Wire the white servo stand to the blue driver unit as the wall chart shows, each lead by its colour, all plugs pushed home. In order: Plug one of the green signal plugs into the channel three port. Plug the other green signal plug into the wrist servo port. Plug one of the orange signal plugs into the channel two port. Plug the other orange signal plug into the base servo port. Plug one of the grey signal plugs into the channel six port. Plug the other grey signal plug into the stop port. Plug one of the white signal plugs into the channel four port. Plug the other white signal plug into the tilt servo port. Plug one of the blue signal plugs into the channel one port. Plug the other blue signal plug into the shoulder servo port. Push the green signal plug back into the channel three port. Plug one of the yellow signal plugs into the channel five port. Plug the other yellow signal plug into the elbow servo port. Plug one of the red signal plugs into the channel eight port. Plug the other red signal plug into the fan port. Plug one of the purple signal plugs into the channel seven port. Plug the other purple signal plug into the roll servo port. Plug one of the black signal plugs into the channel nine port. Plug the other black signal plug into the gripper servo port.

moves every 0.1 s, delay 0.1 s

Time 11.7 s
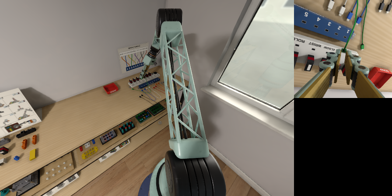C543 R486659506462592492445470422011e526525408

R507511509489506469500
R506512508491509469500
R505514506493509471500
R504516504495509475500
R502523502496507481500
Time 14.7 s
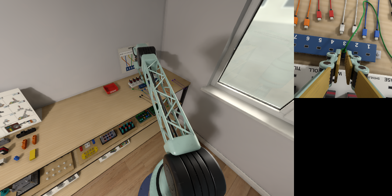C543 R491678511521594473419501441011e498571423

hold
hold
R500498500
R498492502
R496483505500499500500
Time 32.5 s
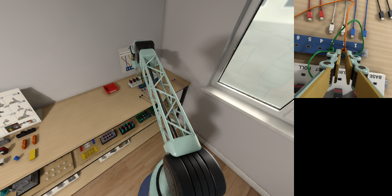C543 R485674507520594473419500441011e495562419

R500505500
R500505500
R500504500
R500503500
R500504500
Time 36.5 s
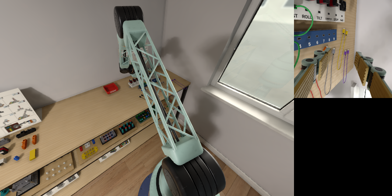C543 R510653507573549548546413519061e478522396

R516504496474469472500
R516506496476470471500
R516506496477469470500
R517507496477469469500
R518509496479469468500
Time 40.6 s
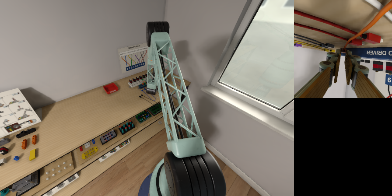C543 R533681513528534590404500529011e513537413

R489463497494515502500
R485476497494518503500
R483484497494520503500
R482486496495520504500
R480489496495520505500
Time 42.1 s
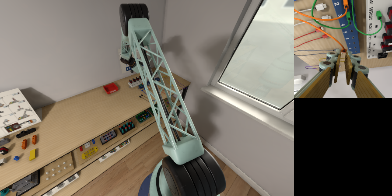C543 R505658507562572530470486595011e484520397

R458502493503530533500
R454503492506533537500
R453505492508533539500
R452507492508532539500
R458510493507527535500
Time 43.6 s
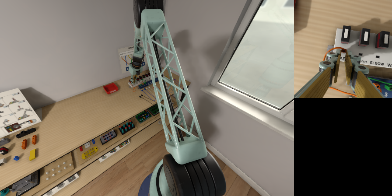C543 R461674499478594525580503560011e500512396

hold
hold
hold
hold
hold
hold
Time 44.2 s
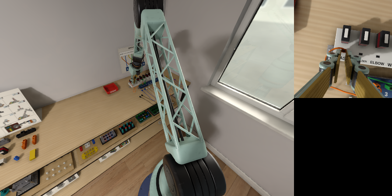C543 R461674499478594524580503560011e500512396

R500502499
R500504499
R500505500
R500504500
R500503500
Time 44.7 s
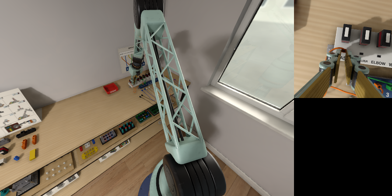C543 R461675499478594524580503560011e500513397

R500503500
R500505500
R500507500
R500510500
R499511500
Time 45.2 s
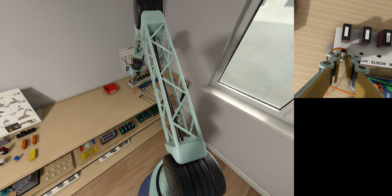C543 R461676499477594525580503560011e500513398

R499509500
R500506499
hold
hold
R500504499
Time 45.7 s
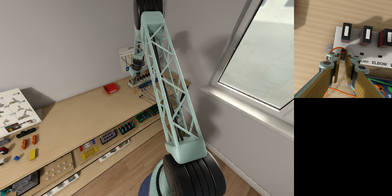C543 R461678500477594526580503560011e500514398

R500502499499500499510
R499501499499500499509
hold
hold
hold
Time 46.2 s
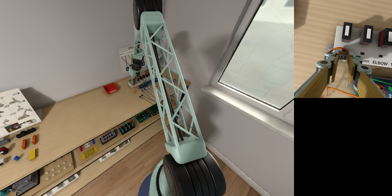C543 R461678499478594525580503560020e499514398

hold
R501499500
R502493498
R504484496
R508470493499501501500
R513459490497504502500
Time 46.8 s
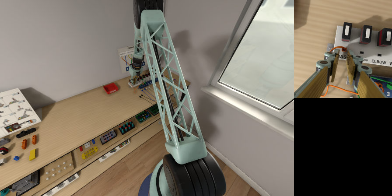C543 R461675498478594525580503560020e500512396

R524455491491514507500
R534460493484525512500
R542475500479532517500
R544487504477536520500
R545496507477538522500
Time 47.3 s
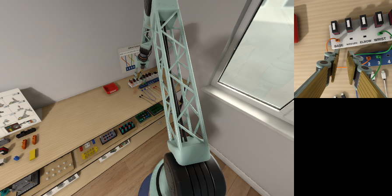C543 R475655495470594516593525527020e514501391

R545498507477539522500
R545498507478539523500
R544500508479539524500
R544501508481539525500
R544501508482539525500
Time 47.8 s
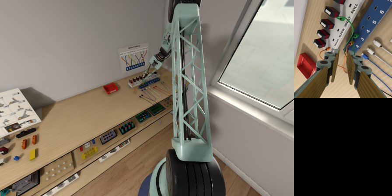C543 R499653498444582512567554448020e541508397

R544504508483539525500
R545504508484540526500
R546507508485540527500
R546510508487540527500
R545514508490538525500
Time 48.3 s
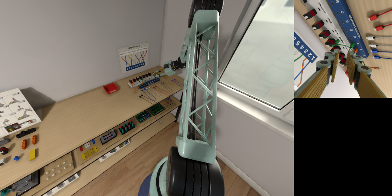C543 R522655502428558538487543410020e565513398

R544517508492536524500
R542523509493535523500
R540529510495534522500
R529531510497527516500
R515533510499516509500
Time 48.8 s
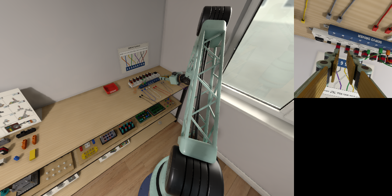C543 R545665507444538574422507437020e578524401

R503527508500508503500
R499519505
R498509502
hold
hold
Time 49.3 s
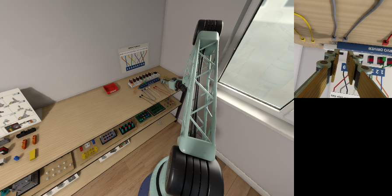C543 R549677510453534581413500450020e578535407

hold
R499501500
R499503499
R499507498500501500500
R499511498500503500500
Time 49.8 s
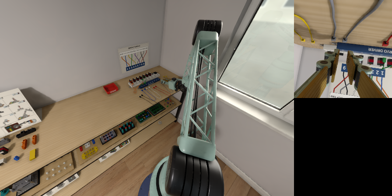C543 R549677510453534581413500450020e578536407

R499513499500504500500
R499513501500504500500
R499512503500504500500
R497508506
R495502509
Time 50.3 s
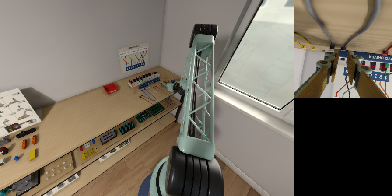C543 R548684510458534584411500455020e575540410

R496499508
R497500505
R499500502
hold
hold
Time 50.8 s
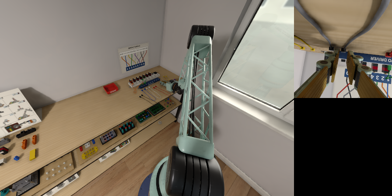C543 R547684513459534584410500456020e573542411

hold
hold
R500500500500500500480
hold
hold
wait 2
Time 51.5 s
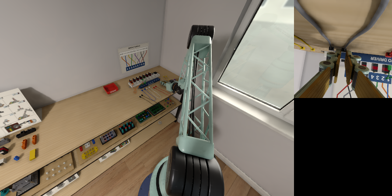C543 R547684513459534584410500456011e573541411

hold
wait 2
R500492500
R500481500500499499500
R498464500501494496500
R495455501502487492500
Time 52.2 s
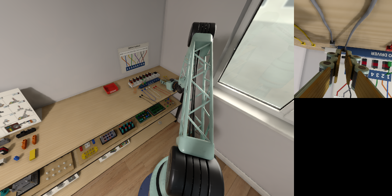C543 R547680513459534584410501456011e573538410

R491459501504479486500
R488470502506472481500
R487480502508468478500
R488485501510466477500
R487488501511466476500
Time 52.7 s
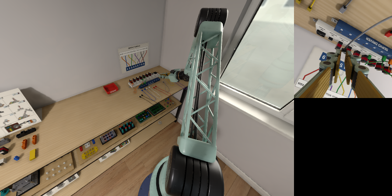C543 R541661514438543565443533424011e575524402

R486491501513465474500
R485492501515464473500
R485495502517462472500
R484497502518462472500
R483500502519462472500
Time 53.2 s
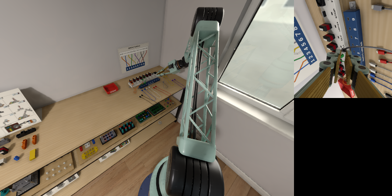C543 R533657514430563533523564427011e571523403

R484501502520462472500
R484503503520462472500
R484504503521462472500
R483506503521462471500
R483508502522463471500
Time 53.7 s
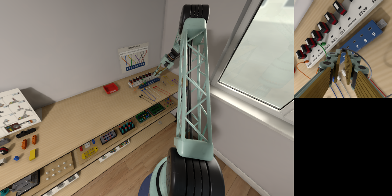C543 R525659516450585517586551493011e555521405

R483512502521464472500
R484516502520466473500
R488523502515474479500
R491529500509484486500
R496527499505492493500
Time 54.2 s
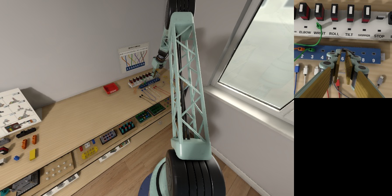C543 R518666517476594525584507553011e536515403

R498519499
R500508499
R500503499
hold
hold
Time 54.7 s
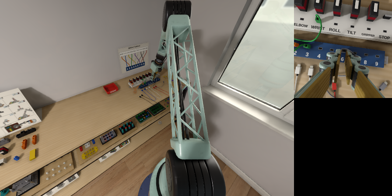C543 R517674517480594528581500559011e533518404

hold
hold
hold
hold
hold
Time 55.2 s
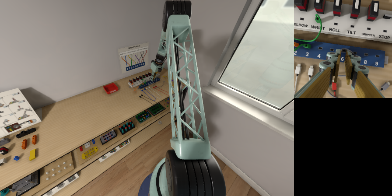C543 R517674517480594528581500559011e533518404

hold
hold
hold
hold
hold
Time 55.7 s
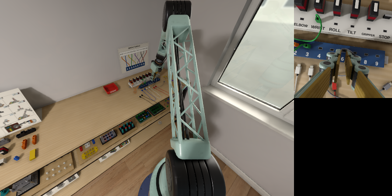C543 R517674517480594528581500559011e533518404

hold
hold
hold
hold
hold
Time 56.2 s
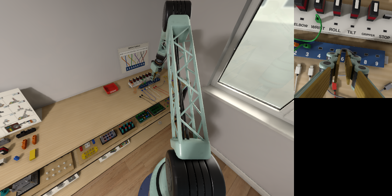C543 R517674517480594528581500559011e533518404

hold
hold
hold
hold
hold
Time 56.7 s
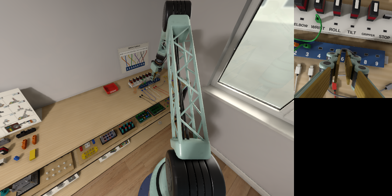C543 R517674517480594528581500559011e533518404

hold
hold
hold
R500503501
R501505501
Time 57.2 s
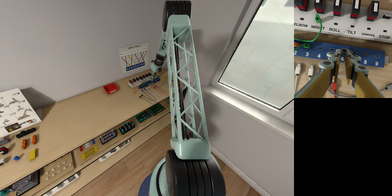C543 R517674517480594528581500559011e533518404

R500505501
R500503500
R500503500
R500504500
R500505500
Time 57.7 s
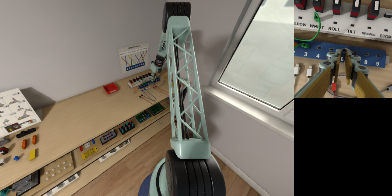C543 R517676517480594528581500559011e534519405

R500508500
R500510500
R500512500
R500510500
hold
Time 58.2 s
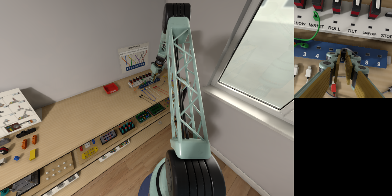C543 R517678517479594528581500559011e534520406

hold
R500504500
R500502500499500499510
R500501500499500499509
hold
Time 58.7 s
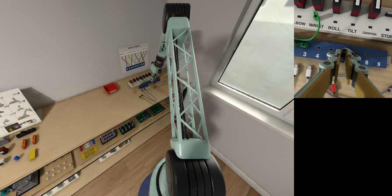C543 R517678517480594528581500559011e534520406

hold
R500500499
R501494498
R504484495
R508467491500499499500
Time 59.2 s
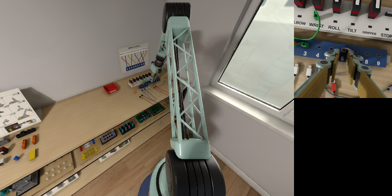C543 R517677517480594527581500559020e533519405

R511456488499497497500
R513459489497492491500
R515469492494487484500
R515476495493484480500
R517484498493480475500
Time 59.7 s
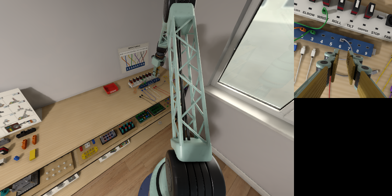C543 R524657511491597522570490570020e533507397

R519491501492475471500
R519497505491471468500
R520498504491469465500
R519499504492468465500
R517501504494470467500
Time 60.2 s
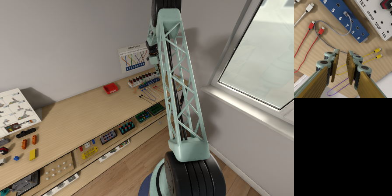C543 R534653512532594514517479596020e520512400

R517502504496472469500
R513503504499475472500
R511504503501478477500
R510505503502479479500
R509506503503480482500
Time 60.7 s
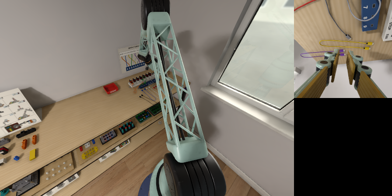C543 R542655513559574530467488594020e508515400

R507507503504480484500
R508507502505481486500
R508509502505482488500
R507511502505483490500
R507511502506483491500
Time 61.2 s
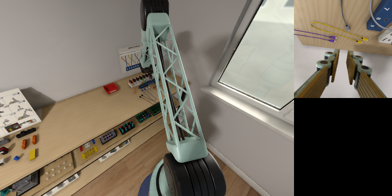C543 R547659515561553559432497574020e507515400

R507513502506483492500
R508516503507483493500
R508518505507483494500
R508523506506485496500
R507529508505488498500
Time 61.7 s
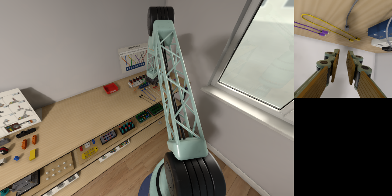C543 R551667517546538580413501550020e515523406

R506528507504492499500
R504519506
R502509503
hold
hold
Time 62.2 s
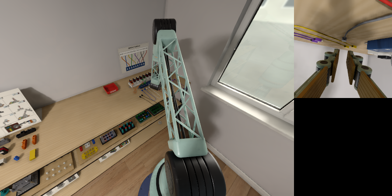C543 R553677519539534585409500542020e522535413

hold
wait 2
R502505504
R504510508
R505514509
R503514506
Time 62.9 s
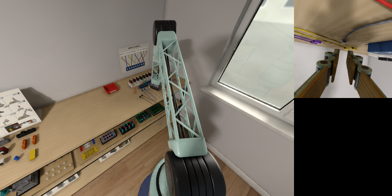C543 R553678520539534585409500542020e523537415

R501513503
R500509501
hold
R500501500
hold
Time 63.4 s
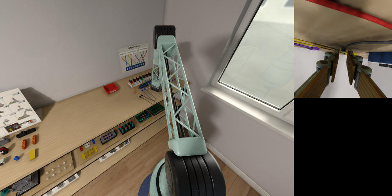C543 R554684523539534585409500542020e523542417

R500500500500500500480
hold
hold
hold
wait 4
R500493500
